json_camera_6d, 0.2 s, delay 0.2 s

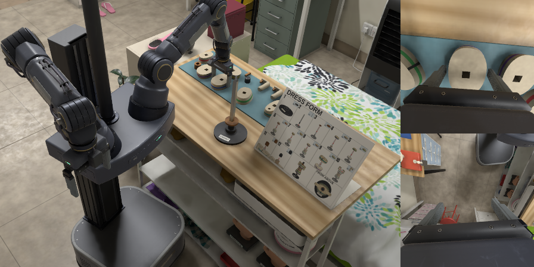R -292 119 1166, -3 73 68, 56 -55 62, 110. L 104 -266 2185, -2 73 68, -66 -52 54, 95. Base. Camera 1320, 3 -73 -68
{"right": {"position": [-0.292, 0.119, 1.166], "rotation": [-0.826, -0.400, 0.397, 0.563, -0.551, 0.616], "gripper": 0.110}, "left": {"position": [0.104, -0.266, 2.185], "rotation": [-0.748, 0.440, -0.496, -0.663, -0.520, 0.538], "gripper": 0.095}, "base": [0.000, 0.000, 0.000]}

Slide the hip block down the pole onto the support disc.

{"right": {"position": [-0.292, 0.119, 1.166], "rotation": [-0.826, -0.400, 0.397, 0.563, -0.552, 0.616], "gripper": 0.110}, "left": {"position": [0.104, -0.264, 2.188], "rotation": [-0.749, 0.441, -0.495, -0.663, -0.521, 0.538], "gripper": 0.075}, "base": [0.000, 0.000, 0.000]}
